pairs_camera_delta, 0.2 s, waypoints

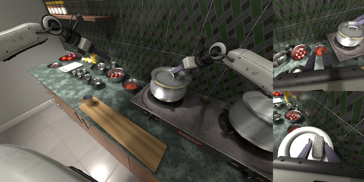R 247 -115 584, -18 10 98, 97 -16 20, 55. L -174 -194 570, 53 17 83, 71 46 -54, 27. Base. Head 23 40. Camera 548, 0 -76 -64

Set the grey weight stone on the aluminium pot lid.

R: position x=+0 y=-1 z=-1 rotation rx=+0.4 ry=-0.3 rz=-0.6 | L: position x=+1 y=+0 z=+1 | base forward=+1 left=+1 turn_left=+0.0
